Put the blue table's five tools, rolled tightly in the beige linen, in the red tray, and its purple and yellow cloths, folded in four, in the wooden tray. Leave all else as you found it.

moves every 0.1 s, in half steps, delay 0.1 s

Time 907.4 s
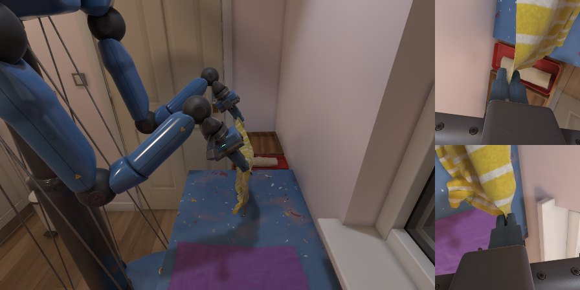C530 R513603387557582503582443497002e417592356 L517603478556582493418557504005e419593460

R452500500498502494500 L452498502500498494500
R452500500498502494500 L452500502500498494500
R452500502500500496500 L452502502500500496500
R454502502500500496500 L454502502500500496500
R454502502500500494500 L456500502502500494500
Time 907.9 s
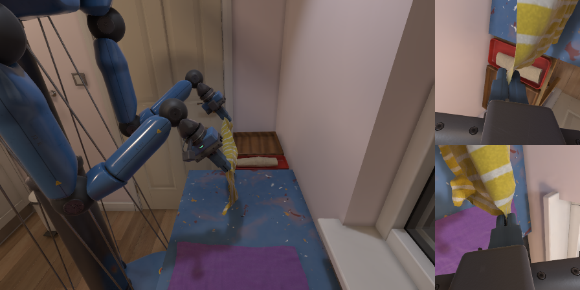C530 R499603388561579502579439497002e405594350 L503603478561579493421561503005e404594455

R454502502500500494500 L454500502502500494500
R454502502500500494500 L454502502500500494500
R458502502498500496500 L458502500500500496500
R476500499 L474500501
R494500500
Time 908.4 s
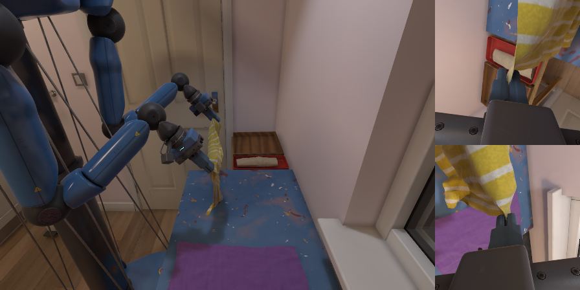C530 R489603388564577501577436497002e396593343 L493603479564577494423564504005e392592449

R502502502500500500500
hold
R500500500
hold
R496498498
